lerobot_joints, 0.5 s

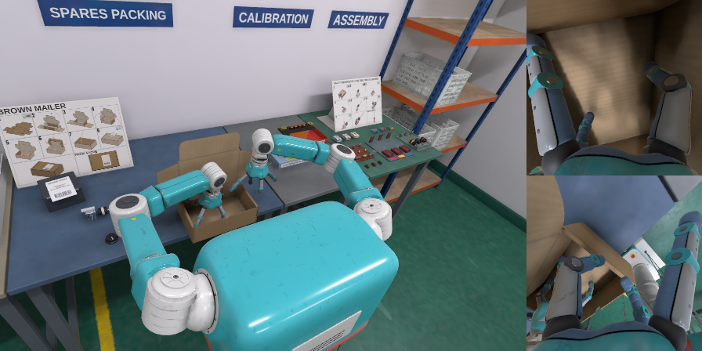R joints 78 44 -58 101 -96 100 72, 469 -143 907, 6 0 -100, -100 2 -6, 35, tips 0 -26 124, 94 0 111, 0 22 123, -96 0 109. L joints 79 24 -71 86 -110 87 114, 489 30 809, 15 0 -99, 79 61 12, 101, tips 0 58 123, 96 0 109, 0 -57 125, -96 0 109. Torso joints 361. Base. Camera -255 329 1663, 64 -45 -63, -48 -87 14
{"right_j1.pos": 78.3, "right_j2.pos": 43.7, "right_j3.pos": -57.7, "right_j4.pos": 101.1, "right_j5.pos": -96.5, "right_j6.pos": 99.6, "right_j7.pos": 71.8, "right_grip.pos": 28, "right_thumb_x.pos": 0.0, "right_thumb_y.pos": -26.1, "right_thumb_z.pos": 124.0, "right_index_x.pos": 94.1, "right_index_y.pos": 0.0, "right_index_z.pos": 110.5, "right_middle_x.pos": 0.0, "right_middle_y.pos": 22.2, "right_middle_z.pos": 123.1, "right_ring_x.pos": -96.1, "right_ring_y.pos": 0.0, "right_ring_z.pos": 108.7, "left_j1.pos": 79.3, "left_j2.pos": 24.4, "left_j3.pos": -71.0, "left_j4.pos": 86.2, "left_j5.pos": -109.6, "left_j6.pos": 86.8, "left_j7.pos": 113.6, "left_grip.pos": 80, "left_thumb_x.pos": 0.0, "left_thumb_y.pos": 58.1, "left_thumb_z.pos": 123.5, "left_index_x.pos": 96.0, "left_index_y.pos": 0.0, "left_index_z.pos": 108.8, "left_middle_x.pos": 0.0, "left_middle_y.pos": -56.6, "left_middle_z.pos": 124.5, "left_ring_x.pos": -95.7, "left_ring_y.pos": 0.0, "left_ring_z.pos": 109.1, "t1.pos": 360.5, "forward.pos": 0.0, "left.pos": 0.0, "turn_left.pos": 0.0}

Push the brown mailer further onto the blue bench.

{"right_j1.pos": 79.8, "right_j2.pos": 51.8, "right_j3.pos": -58.1, "right_j4.pos": 105.9, "right_j5.pos": -90.7, "right_j6.pos": 99.1, "right_j7.pos": 77.7, "right_grip.pos": 25, "right_thumb_x.pos": 0.0, "right_thumb_y.pos": -22.5, "right_thumb_z.pos": 122.9, "right_index_x.pos": 96.7, "right_index_y.pos": 0.0, "right_index_z.pos": 108.9, "right_middle_x.pos": 0.0, "right_middle_y.pos": 22.6, "right_middle_z.pos": 123.3, "right_ring_x.pos": -95.6, "right_ring_y.pos": 0.0, "right_ring_z.pos": 109.0, "left_j1.pos": 80.6, "left_j2.pos": 25.3, "left_j3.pos": -74.7, "left_j4.pos": 87.9, "left_j5.pos": -121.1, "left_j6.pos": 81.4, "left_j7.pos": 113.9, "left_grip.pos": 76, "left_thumb_x.pos": 0.0, "left_thumb_y.pos": 55.2, "left_thumb_z.pos": 123.4, "left_index_x.pos": 96.3, "left_index_y.pos": 0.0, "left_index_z.pos": 108.8, "left_middle_x.pos": 0.0, "left_middle_y.pos": -55.2, "left_middle_z.pos": 124.0, "left_ring_x.pos": -96.2, "left_ring_y.pos": 0.0, "left_ring_z.pos": 108.5, "t1.pos": 363.0, "forward.pos": 0.0, "left.pos": 0.0, "turn_left.pos": 0.0}
